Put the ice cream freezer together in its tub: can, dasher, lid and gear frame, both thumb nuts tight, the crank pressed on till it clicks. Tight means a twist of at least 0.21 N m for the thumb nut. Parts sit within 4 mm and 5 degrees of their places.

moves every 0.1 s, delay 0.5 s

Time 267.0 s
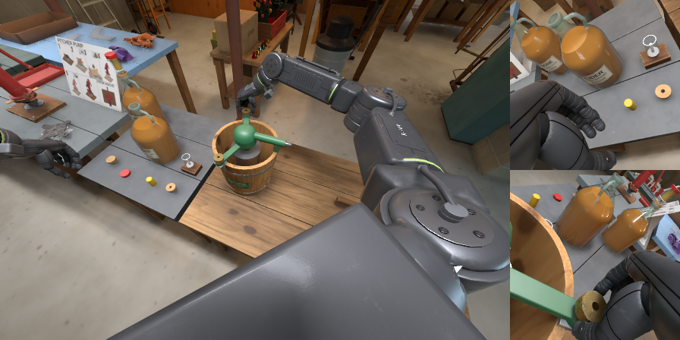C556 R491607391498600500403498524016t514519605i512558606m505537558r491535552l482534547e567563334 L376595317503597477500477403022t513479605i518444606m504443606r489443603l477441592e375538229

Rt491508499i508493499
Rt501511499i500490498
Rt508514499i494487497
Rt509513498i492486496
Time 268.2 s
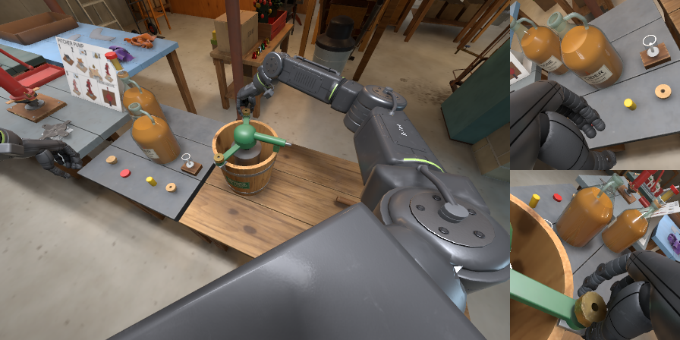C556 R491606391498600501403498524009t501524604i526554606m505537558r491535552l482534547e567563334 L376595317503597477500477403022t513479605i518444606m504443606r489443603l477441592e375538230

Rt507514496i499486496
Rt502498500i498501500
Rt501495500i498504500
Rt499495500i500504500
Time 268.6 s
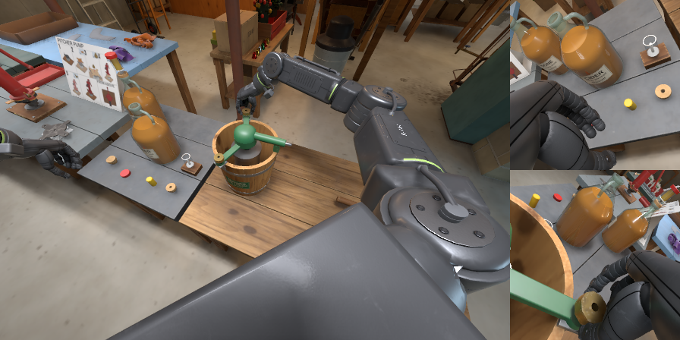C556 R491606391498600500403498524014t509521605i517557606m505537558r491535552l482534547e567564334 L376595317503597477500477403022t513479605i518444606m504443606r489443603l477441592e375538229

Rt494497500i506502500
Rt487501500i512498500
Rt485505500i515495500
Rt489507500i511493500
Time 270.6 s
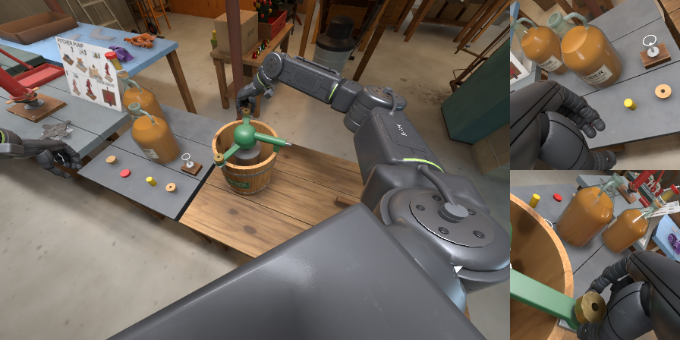C556 R491606391498600501403498524014t510521605i516557606m505537558r491535552l482534547e567564334 L376595317503597477500477403022t513479605i518444606m504443606r489443603l477441592e375538229

Rt489499500i509500500
Rt484504500i514496500
Rt486506499i514493499
Rt494508499i507492499
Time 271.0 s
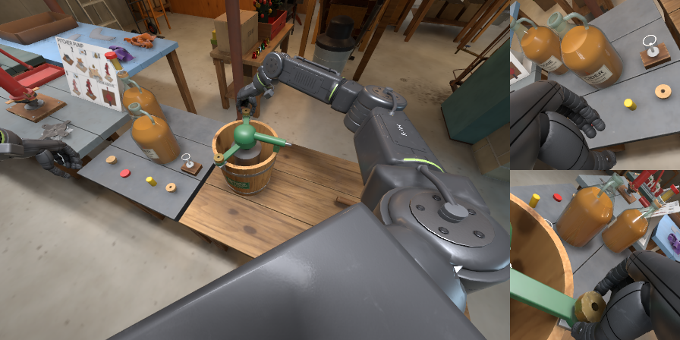C556 R491606391498600501403498524018t515518605i512560606m505537558r491535552l482534547e567563334 L376595317503597477500477403022t513479605i518444606m504443606r489443603l477441592e375538229

Rt503511499i499490498
Rt509514499i493487497
Rt511510500i492488497
Ri493489497
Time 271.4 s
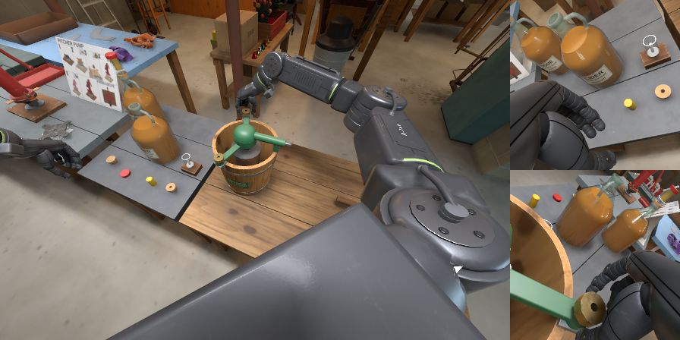C556 R491606391498600501403498524019t502517605i524560606m505537558r491535552l482534547e567563334 L376595317503597477500477403022t513479605i518444606m504443606r489443603l477441592e375538230

Rt510509499i493489497
Rt511509498i493489496
Rt512510498i493489496
Rt513511497i493489496
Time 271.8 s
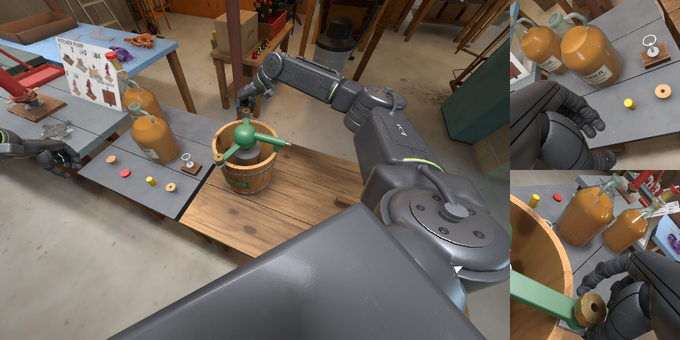C556 R491606391498600501403498524008t500525604i527553605m505537558r491535552l482534547e567563334 L376595317503597477500477403022t513479605i518444606m504443606r489443603l477441592e375538230

R501500499i493488495
Rt512513496i494487495
Ri496486496
Rt505500500i496499500
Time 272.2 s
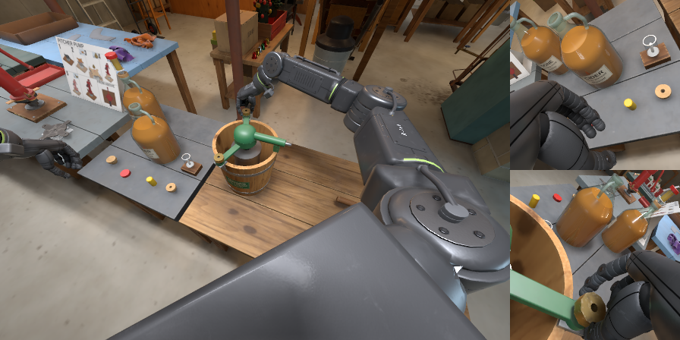C556 R491606391498600501403498524011t503523605i523555606m505537558r491535552l482534547e567563334 L376595317503597477500477403022t513479605i518444606m504443606r489443603l477441592e375538230

Rt503498500i498502500
Rt501495500i499504500
Rt498496499i501503499
Rt492498500i507501500
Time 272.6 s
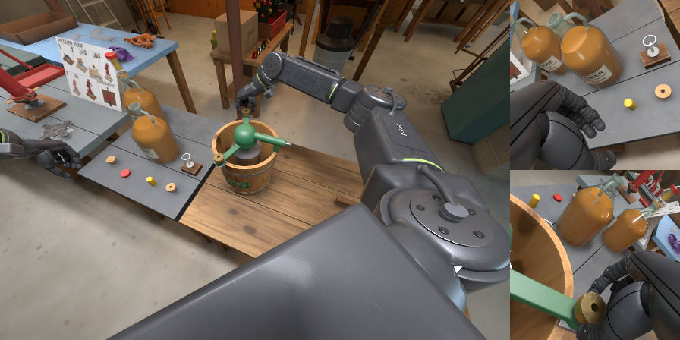C556 R491606391498600501403498524015t511520605i515558605m505537558r491535552l482534547e567564334 L376595317503597477500477403022t513479605i518444606m504443606r489443603l477441592e375538230

Rt486502500i513498500
Rt485506500i515494500
Rt490508500i509493500
Rt499510500i501491499
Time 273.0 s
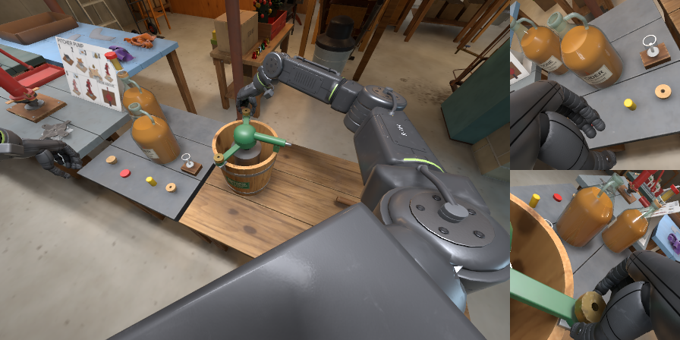C556 R491606391498600501403498524020t515517605i512561606m505537558r491535552l482534547e567563334 L376595317503597477500477403022t513479605i518444606m504443606r489443603l477441592e375538230

Rt507513499i495488497
Rt510514498i493486496
Rt511509499i493489497
Rt511508499
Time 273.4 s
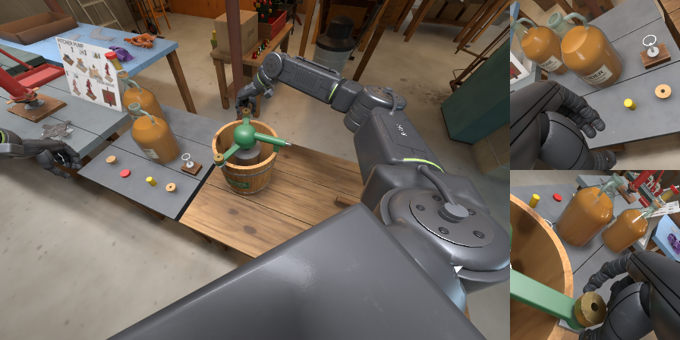C556 R491606391498600501403498524017t499519605i527558605m505537558r491535552l482534547e567564334 L376595317503597477500477403022t513479605i518444606m504443606r489443603l477441592e375538230

Rt512508498i493489496
Rt512509498i493489496
Rt512510497i492489495
Rt512511497i492488496
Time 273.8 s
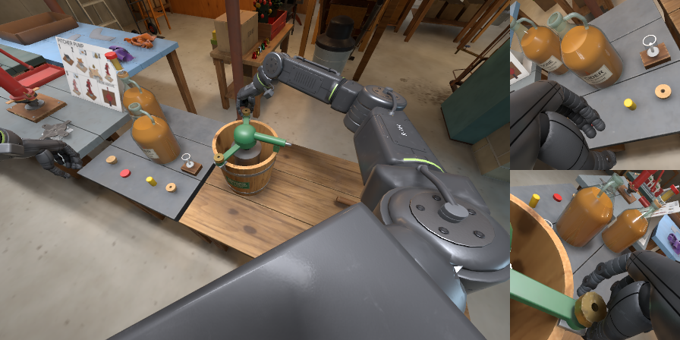C556 R491606391498600501403498524007t499526604i527553605m505537558r491535552l482534547e567564334 L376595317503597477500477403022t513479605i518444606m504443606r489443603l477441592e375538230

Rt511513496i494488496
Rt509513496i495487496
Rt507514496i498486496
Rt503498500i498501500
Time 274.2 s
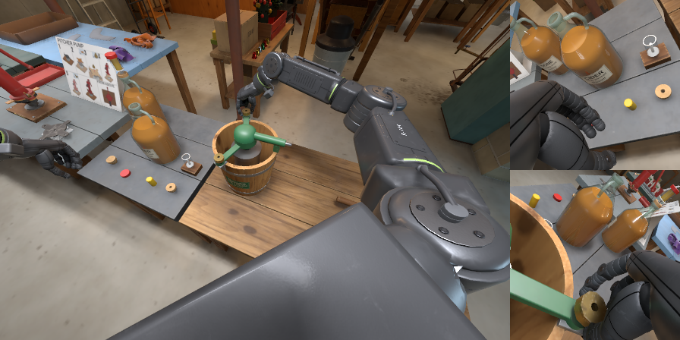C556 R491606391498600501403498524012t505522605i523555606m505537558r491535552l482534547e567564334 L376595317503597477500477403022t513479605i518444606m504443606r489443603l477441592e375538229

Rt501495500i499504500
Rt500495500i500504500
Rt495497500i505502500
Rt488501500i511499500
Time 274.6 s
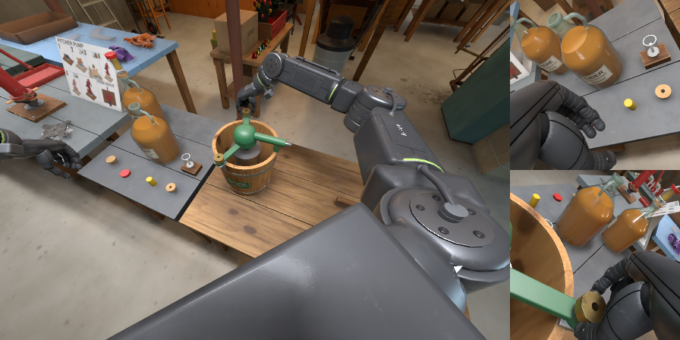C556 R491607391498600500403498524014t513520604i513557605m505537558r491535552l482534547e567564334 L376595317503597477500477403022t513479605i518444606m504443606r489443603l477441592e375538229

Rt484505500i514495500
Rt486507500i512494500
Rt495508499i505492499
Rt504512499i497489498
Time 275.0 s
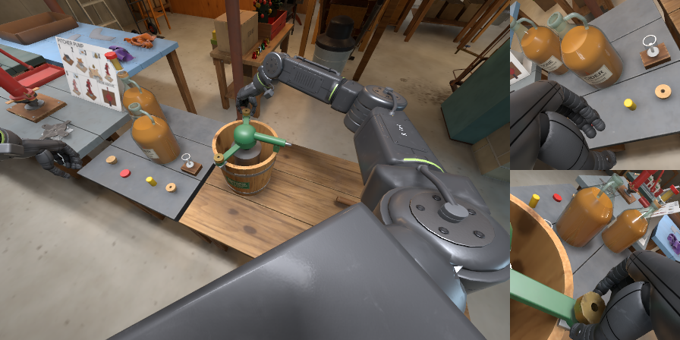C556 R491606391498600501403498524021t515516604i512561605m505537558r491535552l482534547e567563334 L376595317503597477500477403022t513479605i518444606m504443606r489443603l477441592e375538230

Rt510514498i493486496
Rt511509500i493489497
hold
Rt511508499i493490497
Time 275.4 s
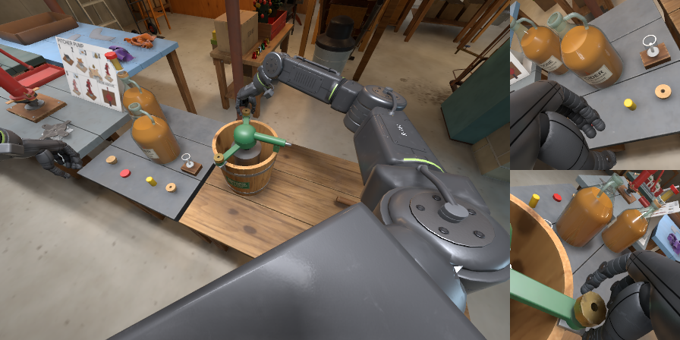C556 R491606391498600501403498524014t497520605i528556606m505537558r491535552l482534547e567564334 L376595317503597477500477403022t513479605i518444606m504443606r489443603l477441592e375538230

Rt512509498i493490496
Rt512509497i492489496
Rt512510497i492489496
Rt512512497
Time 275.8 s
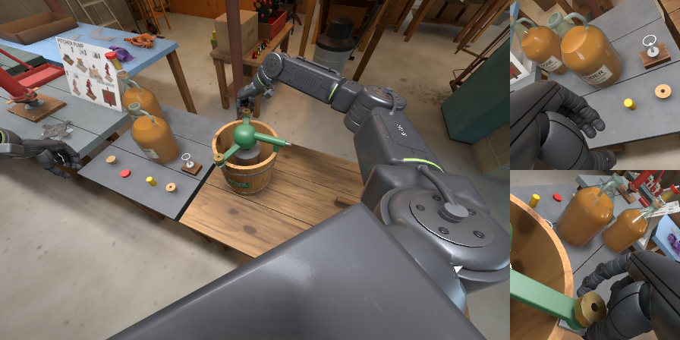C556 R491606391498600501403498524007t500525605i526553605m505537558r491535552l482534547e567563334 L376595317503597477500477403022t513479605i518444606m504443606r489443603l477441592e375538230

Ri495487496
Rt509514496
Rt504499499i497501499
Rt502496499i498503499
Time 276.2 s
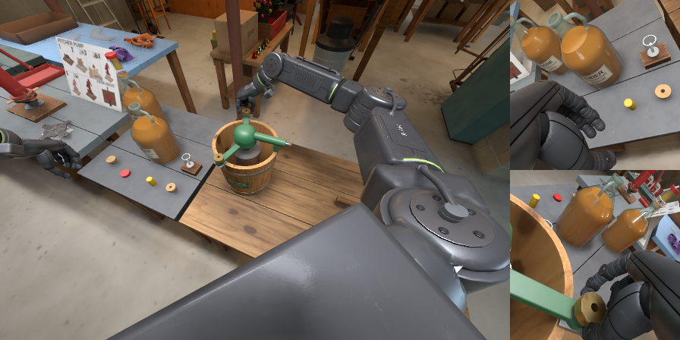C556 R491606391498600501403498524012t505522605i521556606m505537558r491535552l482534547e567564334 L376595317503597477500477403022t513479605i518444606m504443606r489443603l477441592e375538230

Rt501495500i499504500
Rt498497500i502503500
Rt491499500i508501500
Rt486503500i514497500
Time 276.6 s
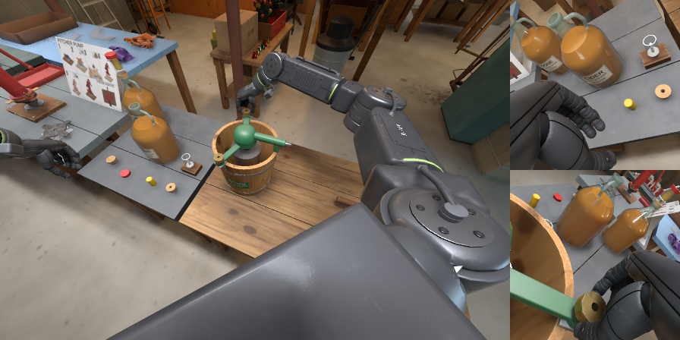C556 R491607391498600500403498524015t513520605i513557606m505537558r491535552l482534547e567564334 L376595317503597477500477403022t513479605i518444606m504443606r489443603l477441592e375538229

Rt485506500i514494500
Rt491508500i508492500
Rt501511500i500490499
Rt508514499i494487497
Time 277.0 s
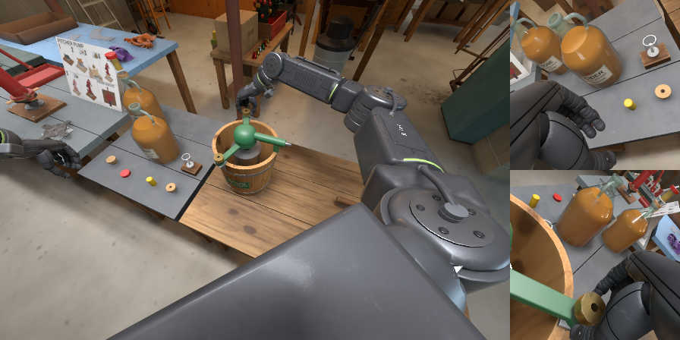C556 R491606391498600501403498524021t513516604i513562605m505537558r491535552l482534547e567564334 L376595317503597477500477403022t513479605i518444606m504443606r489443603l477441592e375538230

Rt510513498i493486496
Rt511509499i493489497
hold
Rt511509498i492489496
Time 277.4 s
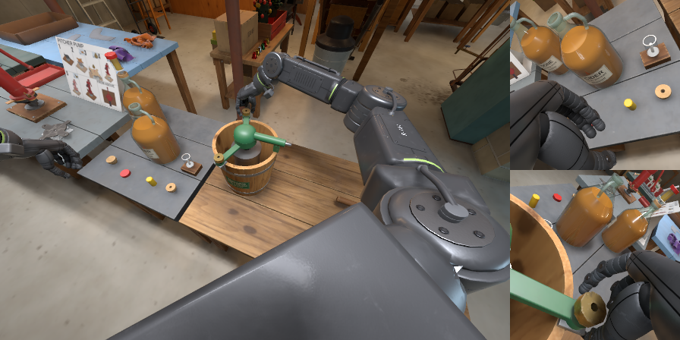C556 R491606391498600501403498524012t498522605i528555605m505537558r491535552l482534547e567564334 L376595317503597477500477403022t513479605i518444606m504443606r489443603l477441592e375538230

Rt512509498i492489496
Rt512510497i492489495
Rt512511496i493488495
Rt511513496i494487496
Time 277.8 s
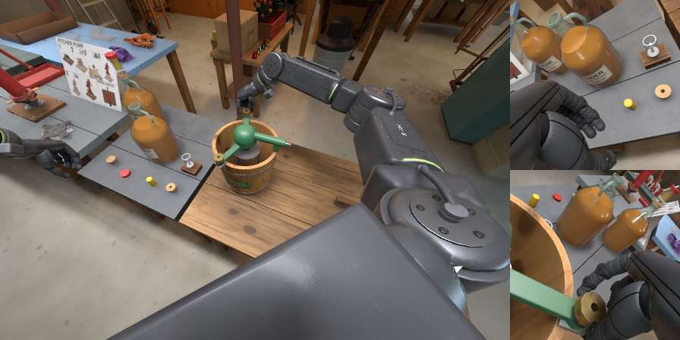C556 R491606391498600501403498524008t501525605i526553606m505537558r491535552l482534547e567564334 L376595317503597477500477403022t513479605i518444606m504443606r489443603l477441592e375538230

Rt510514496
hold
Rt502498500i498502500
Rt501495500i499505500
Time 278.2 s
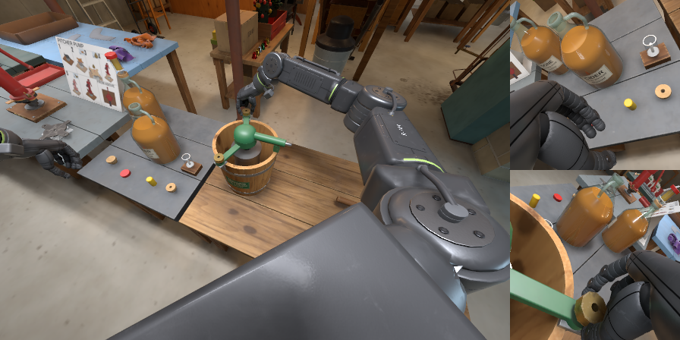C556 R491607391498600500403498524013t506521605i519557606m505537558r491535552l482534547e567564334 L376595317503597477500477403022t513479605i518444606m504443606r489443603l477441592e375538230

Rt499495500i500504500
Rt494498500i506502500
Rt487501500i512498500
Rt484505500i515495500
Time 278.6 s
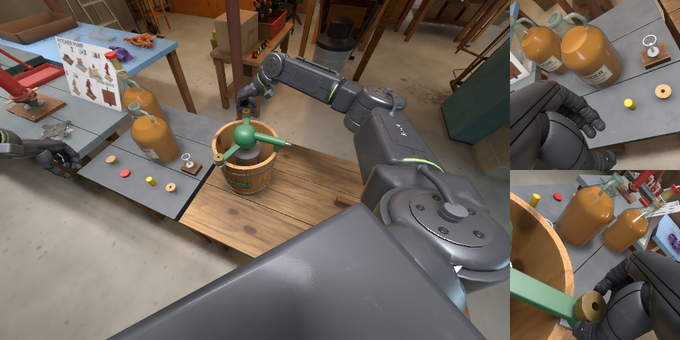C556 R491607391498600500403498524015t514520605i513558606m505537558r491535552l482534547e567564334 L376595317503597477500477403022t513479605i518444606m504443606r489443603l477441592e375538229

Rt488507500i511493500
Rt497509500i503491499
Rt506513499i496488497
Rt510514498i492486496
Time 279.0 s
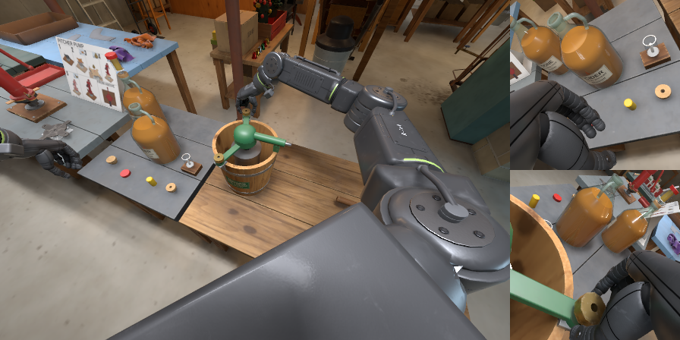C556 R491606391498600501403498524021t511515605i516562606m505537558r491535552l482534547e567564334 L376595317503597477500477403022t513479605i518444606m504443606r489443603l477441592e375538230

R501500499t511509499i493489497
Rt511508499
Rt511508499i493489496
Rt511509498i492489496
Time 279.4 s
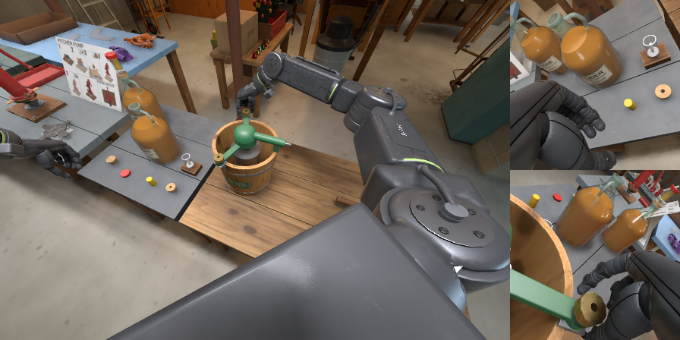C556 R491606391498600501403498524009t498524605i528554605m505537558r491535552l482534547e567564334 L376595317503597477500477403022t513479605i518444606m504443606r489443603l477441592e375538230

Rt512510497i492489495
Rt512511497i493488496
Rt511512497i494488496
Rt510513496i495487496
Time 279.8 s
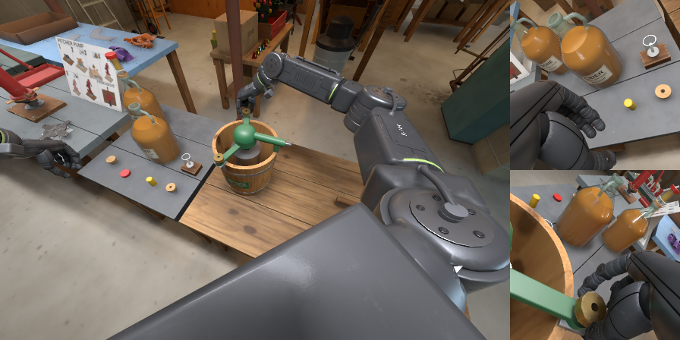C556 R491606391498600501403498524009t502524605i526554606m505537558r491535552l482534547e567564334 L376595317503597477500477403022t513479605i518444606m504443606r489443603l477441592e375538230

hold
Rt503499500i498501500
Rt501496500i499504500
Rt500495500i499504500
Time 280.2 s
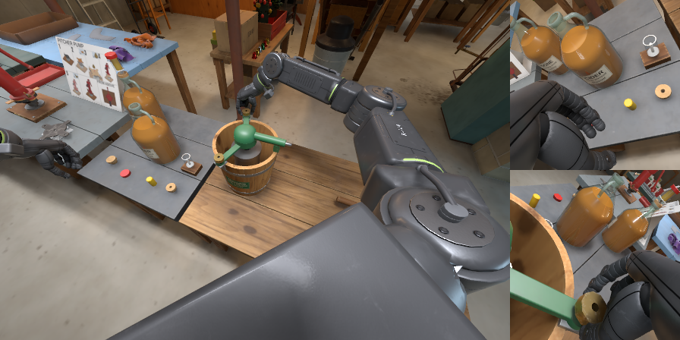C556 R491607391498600501403498524014t509521605i518557606m505537558r491535552l482534547e567564334 L376595317503597477500477403022t513479605i518444606m504443606r489443603l477441592e375538230

Rt496496500i503503500
Rt490499500i510500500
Rt485504500i514496500
Rt486507500i514493500
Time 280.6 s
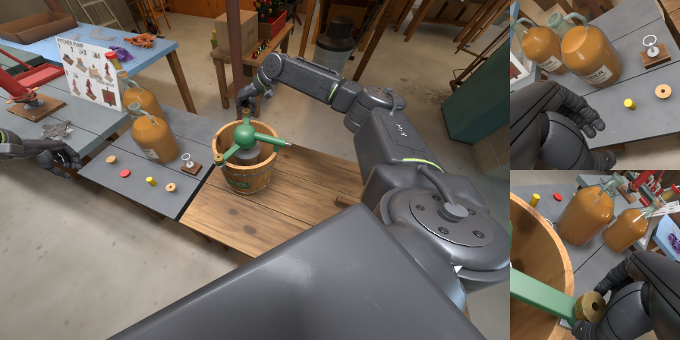C556 R491607391498600500403498524016t514519605i513559606m505537558r491535552l482534547e567564334 L376595317503597477500477403022t513479605i518444606m504443606r489443603l477441592e375538229

Rt493509499i506492499
Rt502511499i498489498
Rt509514499i493487497
Rt511509500i493489497
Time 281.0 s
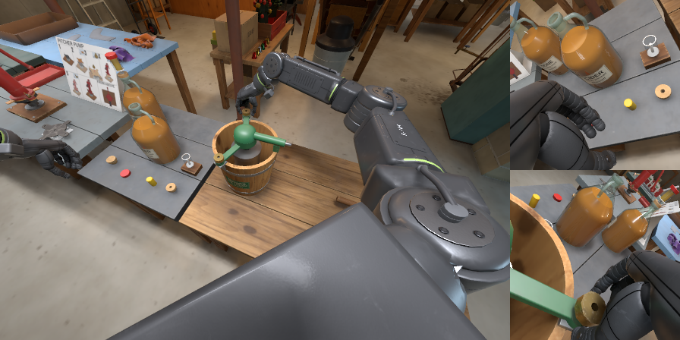C556 R491606391498600501403498524022t508515605i519562606m505537558r491535552l482534547e567564334 L376595317503597477500477403022t513479605i518444606m504443606r489443603l477441592e375538230

hold
Rt511508499i493490497
Rt511509498i493490496
Rt512509497i493489495
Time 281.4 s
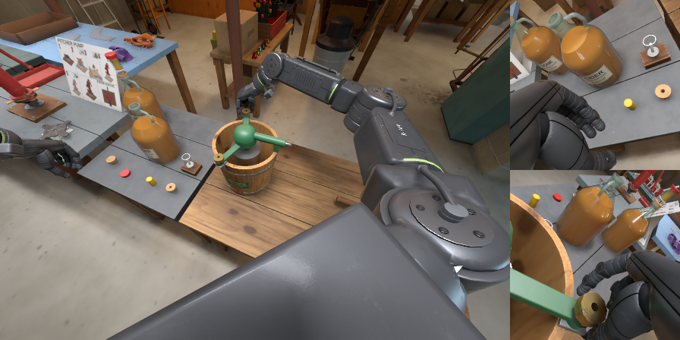C556 R491606391498600501403498524007t499525604i527553605m505537558r491535552l482534547e567564334 L376595317503597477500477403022t513479605i518444606m504443606r489443603l477441592e375538230

Rt512510497i493489496
Rt512511497i494488496
Rt511512496i495487496
Ri496487496
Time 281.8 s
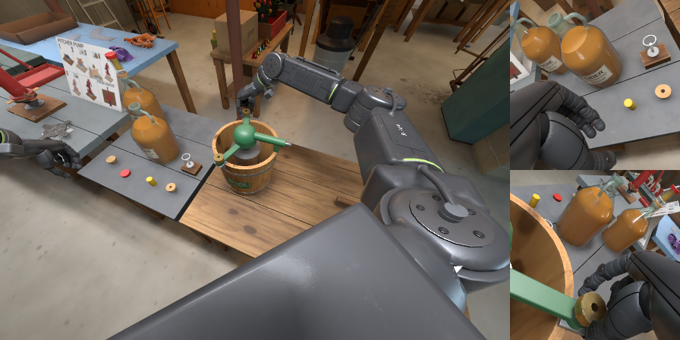C556 R491606391498600501403498524009t502524605i524554606m505537558r491535552l482534547e567564334 L376595317503597477500477403022t513479605i518444606m504443606r489443603l477441592e375538230

Rt504499500i496500500
Rt503497500i498503500
Rt502495500i499505500
Rt499496500i501503500
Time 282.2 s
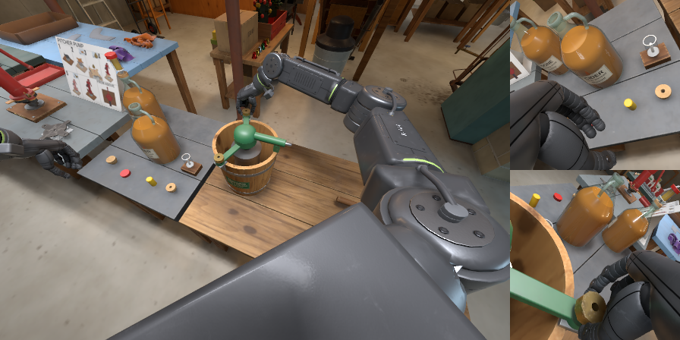C556 R491607391498600501403498524014t510521605i517557606m505537558r491535552l482534547e567564334 L376595317503597477500477403022t513479605i518444606m504443606r489443603l477441592e375538229

Rt492498500i507501500
Rt486502500i513497500
Rt484506500i514494500
Rt490508499i510493499
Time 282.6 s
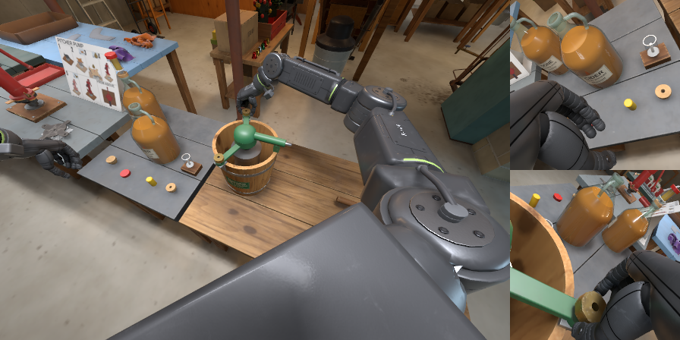C556 R491607391498600501403498524018t515518605i512560606m505537558r491535552l482534547e567564334 L376595317503597477500477403022t513479605i518444606m504443606r489443603l477441592e375538229

Rt499510500i502491499
Rt507513499i495488497
Rt509514498i492486496
Rt511509499i493489496
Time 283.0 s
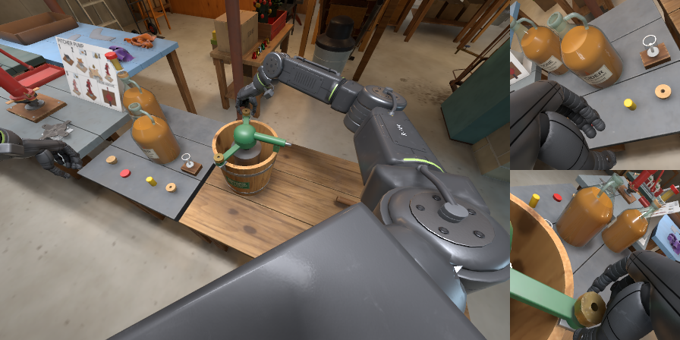C556 R491606391498600501403498524020t505516605i522560606m505537558r491535552l482534547e567564334 L376595317503597477500477403022t513479605i518444606m504443606r489443603l477441592e375538230

Ri493489497
Rt511509498i492489496
Rt511509498i492489496
Rt512510497i492489495
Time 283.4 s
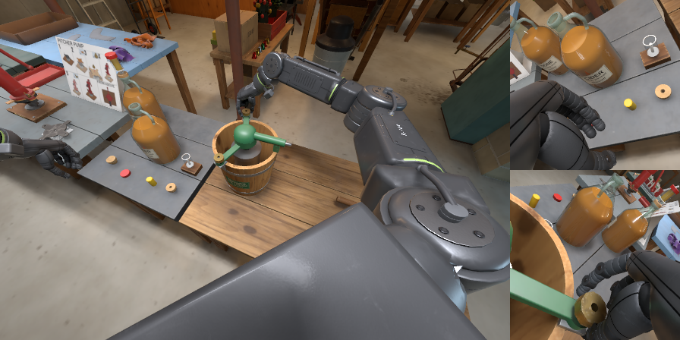C556 R491607391498600501403498524008t500525604i527553605m505537558r491535552l482534547e567564334 L376595317503597477500477403022t513479605i518444606m504443606r489443603l477441592e375538230

Rt512511497i493488496
Rt511512497i494487496
Rt510513496i496487496
hold
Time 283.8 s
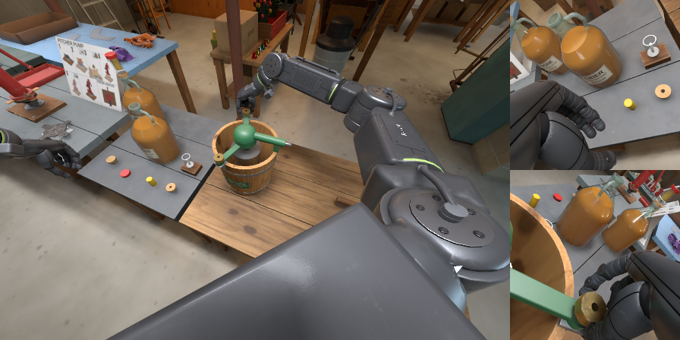C556 R491607391498600501403498524011t503523605i523555606m505537558r491535552l482534547e567564334 L376595317503597477500477403022t513479605i518444606m504443606r489443603l477441592e375538230

Rt502498500i498501500
Rt501495500i499504500
Rt499495500i499505500
Rt495497500i504502500
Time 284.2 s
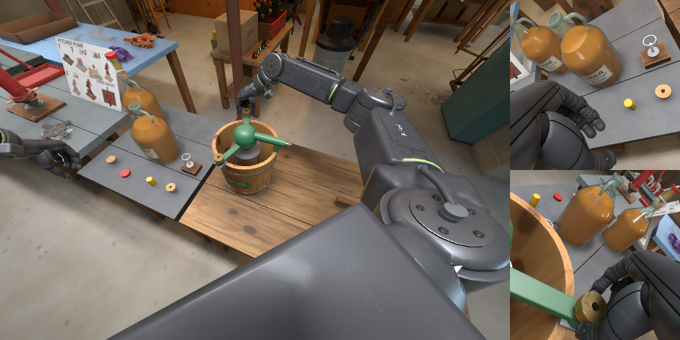C556 R491607391498600500403498524014t512520605i514557606m505537558r491535552l482534547e567564334 L376595317503597477500477403022t513479605i518444606m504443606r489443603l477441592e375538229

Rt489501500i511499500
Rt485505500i515495500
Rt487507500i513494500
Rt495509500i505492499
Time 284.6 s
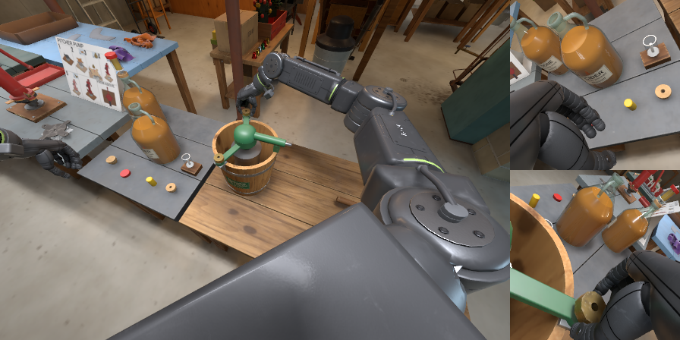C556 R491606391498600501403498524020t515516605i512561606m505537558r491535552l482534547e567564334 L376595317503597477500477403022t513479605i518444606m504443606r489443603l477441592e375538230

Rt504512499i497489498
Rt509514498i492486496
Rt511509499
Ri493489497
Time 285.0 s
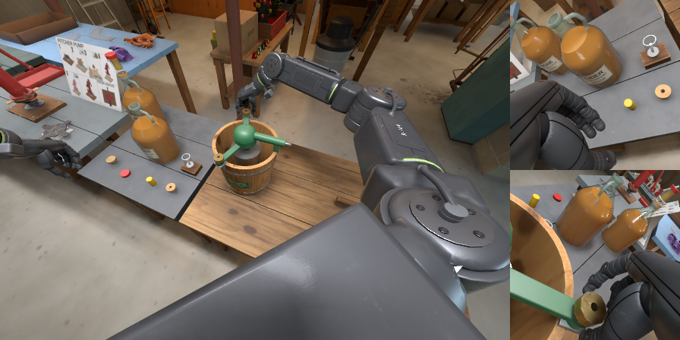C556 R491606391498600501403498524016t500519605i527558606m505537558r491535552l482534547e567564334 L376595317503597477500477403022t513479605i518444606m504443606r489443603l477441592e375538230

Rt511508499
Rt511509498i492489496
Rt512510497
Rt512511497i492489496
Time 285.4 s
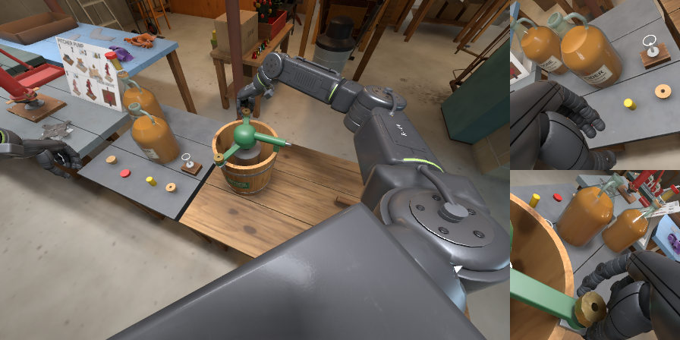C556 R491607391498600501403498524007t500525604i527553605m505537558r491535552l482534547e567564334 L376595317503597477500477403022t513479605i518444606m504443606r489443603l477441592e375538230

Rt511512496i493488495
Rt510513496
Rt508514496i497486496
Rt503499500i497500500
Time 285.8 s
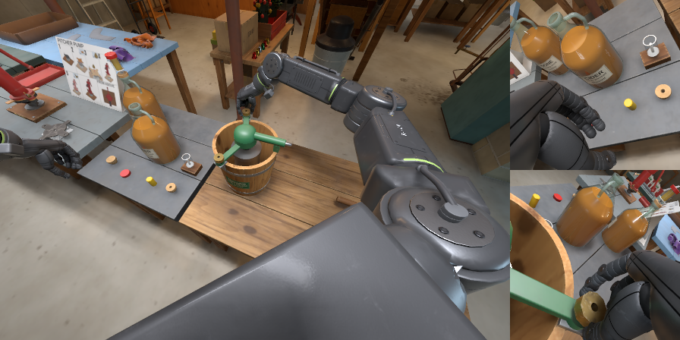C556 R491607391498600501403498524012t505522605i522556606m505537558r491535552l482534547e567564334 L376595317503597477500477403022t513479605i518444606m504443606r489443603l477441592e375538230

Rt501496500i498503500
Rt500495500i499504500
Rt497496500i502503500
Rt491499500i508500500
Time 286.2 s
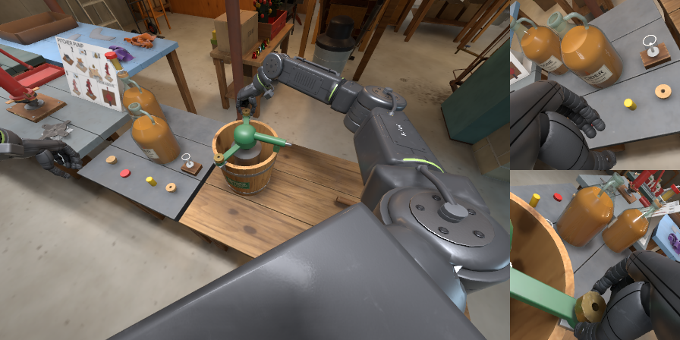C556 R491607391498600500403498524014t514520604i514557605m505537558r491535552l482534547e567564334 L376595317503597477500477403022t513479605i518444606m504443606r489443603l477441592e375538229

Rt486503500i514497500
R500500499t485507500i514494500
Rt492508500i509493500
Rt501511499i500490498
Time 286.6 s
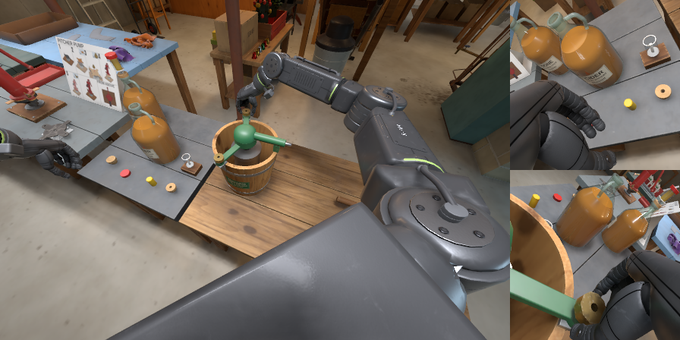C556 R491606391498600501403498524021t514516605i512562606m505537558r491535552l482534547e567564334 L376595317503597477500477403022t513479605i518444606m504443606r489443603l477441592e375538230

Rt508513499i494487497
Rt509513498i492487496
Rt511508499i494490497
Ri494490497
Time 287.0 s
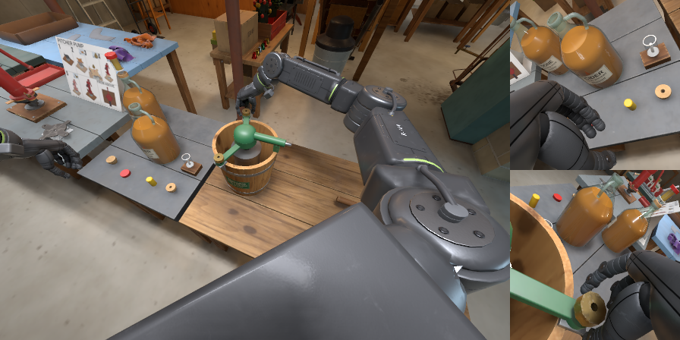C556 R491607391498600501403498524014t497521605i528557606m505537558r491535552l482534547e567564334 L376595317503597477500477403022t513479605i518444606m504443606r489443603l477441592e375538230

Rt511508498i493490496
Rt512509498i493490496
Rt512510497i492490496
Rt512511497i493489496
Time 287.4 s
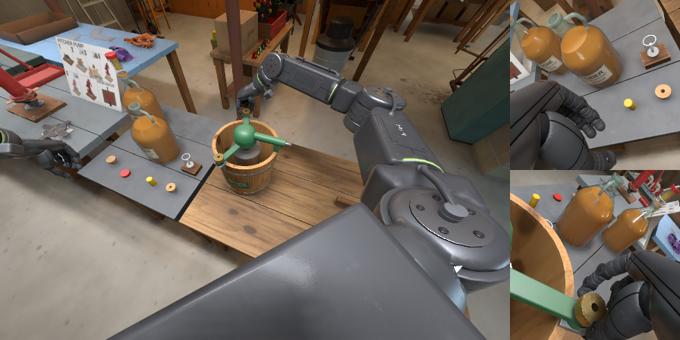C556 R491607391498600501403498524007t500525604i526553605m505537558r491535552l482534547e567564334 L376595317503597477500477403022t513479605i518444606m504443606r489443603l477441592e375538230

Rt511512496i494488496
Rt509513496
Rt508514496
Rt503498500i498502500
